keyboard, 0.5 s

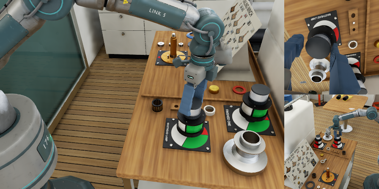R 145 493 549, -1 100 -1, 63 1 77, 68. Camera 634, -4 64 77, 100 7 0

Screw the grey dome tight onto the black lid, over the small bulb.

> a31 w1 i1 q60
